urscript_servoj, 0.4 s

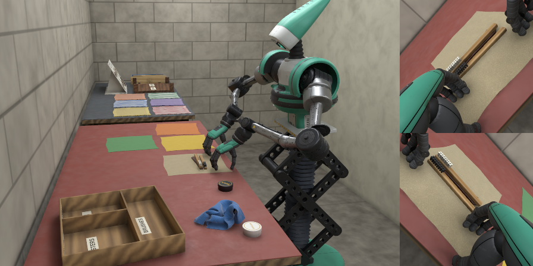R joints 51 57 -85 131 16 -66 71, 369 -100 15, 1 0 -100, 97 26 1, 52, tips 14 13 124, 21 79 126, 4 80 125, -13 79 122, -28 81 109. L joints 28 49 -61 130 12 -72 57, 371 90 14, 1 1 -100, -97 25 -1, 53, tips 15 -12 124, 21 -80 125, 4 -81 125, -13 -79 122, -27 -81 109. Torso joints 277. Base. Camera 742 1686 641, -16 -95 -28, -99 16 0
servoj([0.8958, 0.9933, -1.4795, 2.2905, 0.2738, -1.1571, 1.2389]) # right
rq_move(118) # right
set_thumb([0.014, 0.013, 0.124]) # right
set_index([0.021, 0.079, 0.126]) # right
set_middle([0.004, 0.080, 0.125]) # right
set_ring([-0.013, 0.079, 0.122]) # right
set_little([-0.028, 0.081, 0.109]) # right
servoj([0.4857, 0.8630, -1.0615, 2.2725, 0.2062, -1.2571, 0.9955]) # left
rq_move(114) # left
set_thumb([0.015, -0.012, 0.124]) # left
set_index([0.021, -0.080, 0.125]) # left
set_middle([0.004, -0.081, 0.125]) # left
set_ring([-0.013, -0.079, 0.122]) # left
set_little([-0.027, -0.081, 0.109]) # left
set_torso([0.277])
set_base([0.000, 0.000, 0.0000])

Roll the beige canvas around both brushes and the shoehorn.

servoj([0.8904, 0.9929, -1.4827, 2.2907, 0.2594, -1.1572, 1.2455]) # right
rq_move(169) # right
set_thumb([0.015, 0.015, 0.124]) # right
set_index([0.021, 0.078, 0.125]) # right
set_middle([0.004, 0.078, 0.126]) # right
set_ring([-0.013, 0.078, 0.122]) # right
set_little([-0.028, 0.080, 0.109]) # right
servoj([0.4821, 0.8636, -1.0643, 2.2706, 0.2012, -1.2530, 0.9973]) # left
rq_move(178) # left
set_thumb([0.015, -0.015, 0.124]) # left
set_index([0.021, -0.078, 0.126]) # left
set_middle([0.004, -0.078, 0.126]) # left
set_little([-0.028, -0.081, 0.109]) # left
set_base([0.000, 0.000, 0.0001])
